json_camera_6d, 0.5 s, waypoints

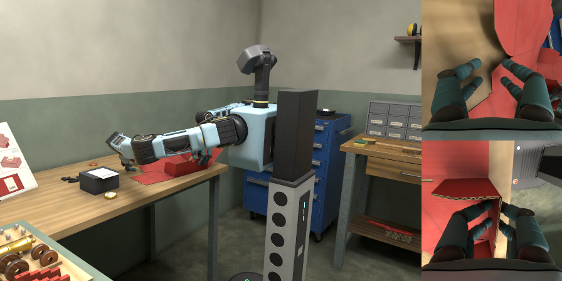R -49 108 1590, -8 99 7, 73 11 -68, 0, tips 19 -5 129, 19 8 130, -19 8 131, -19 -5 130. L -362 112 1558, 20 49 85, 75 -64 19, 34, tips 18 25 131, 19 -25 131, -19 -25 131, -19 25 131. Base. Camera 508, 2 -97 -22
{"right": {"position": [-0.049, 0.108, 1.590], "rotation": [0.682, -0.003, 0.731, 0.727, 0.106, -0.678], "gripper": 0.000, "thumb": [0.019, -0.005, 0.129], "index": [0.019, 0.008, 0.130], "middle": [-0.019, 0.008, 0.131], "ring": [-0.019, -0.005, 0.130]}, "left": {"position": [-0.362, 0.112, 1.558], "rotation": [-0.635, -0.594, 0.494, 0.746, -0.637, 0.193], "gripper": 0.034, "thumb": [0.018, 0.025, 0.131], "index": [0.019, -0.025, 0.131], "middle": [-0.019, -0.025, 0.131], "ring": [-0.019, 0.025, 0.131]}, "base": [0.000, 0.000, 0.000]}

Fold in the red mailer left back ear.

{"right": {"position": [-0.048, 0.109, 1.590], "rotation": [0.672, -0.008, 0.741, 0.738, 0.099, -0.668], "gripper": 0.000, "thumb": [0.019, 0.014, 0.118], "index": [0.019, -0.027, 0.104], "middle": [-0.019, -0.029, 0.102], "ring": [-0.019, 0.030, 0.103]}, "left": {"position": [-0.299, 0.075, 1.590], "rotation": [-0.624, -0.606, 0.493, 0.781, -0.494, 0.383], "gripper": 0.034, "thumb": [0.018, 0.025, 0.131], "index": [0.019, -0.025, 0.132], "middle": [-0.019, -0.024, 0.131], "ring": [-0.019, 0.025, 0.131]}, "base": [0.000, 0.000, 0.000]}
